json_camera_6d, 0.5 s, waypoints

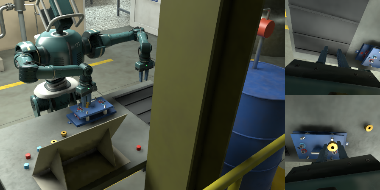R -314 48 1713, -6 87 49, -58 37 -72, 29. L 6 -99 1913, -6 86 50, -78 27 -57, 30. Base. Camera 1041, 6 -86 -50
{"right": {"position": [-0.314, 0.048, 1.713], "rotation": [0.811, 0.330, -0.483, -0.582, 0.370, -0.724], "gripper": 0.029}, "left": {"position": [0.006, -0.099, 1.913], "rotation": [0.625, 0.429, -0.653, -0.778, 0.273, -0.565], "gripper": 0.030}, "base": [0.000, 0.000, 0.000]}

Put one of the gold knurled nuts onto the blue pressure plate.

{"right": {"position": [-0.314, 0.070, 1.726], "rotation": [0.799, 0.407, -0.444, -0.588, 0.371, -0.718], "gripper": 0.024}, "left": {"position": [0.006, -0.099, 1.913], "rotation": [0.625, 0.429, -0.653, -0.778, 0.273, -0.566], "gripper": 0.030}, "base": [0.000, 0.000, 0.000]}
